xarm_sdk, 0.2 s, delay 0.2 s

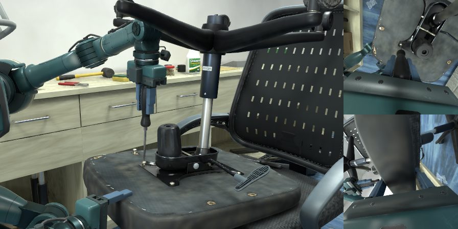R 513 -163 609, 55 83 -9, -8 -6 -100, 73. L 535 34 808, -6 12 -99, 73 -68 -13, 30. Camera 667 -841 988, -7 97 -22, 100 7 -1
right.set_servo_cartesian([512.6, -163.4, 609.3, -95.1, 1.9, -33.8])
right.set_gripper_position(561)
left.set_servo_cartesian([535.3, 34.4, 807.8, -172.8, -2.3, 46.7])
left.set_gripper_position(228)

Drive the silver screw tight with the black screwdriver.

right.set_servo_cartesian([512.3, -163.4, 609.9, -94.9, 1.8, -33.5])
right.set_gripper_position(483)
left.set_servo_cartesian([537.5, 33.9, 807.5, -177.5, -6.9, 99.8])
left.set_gripper_position(1)
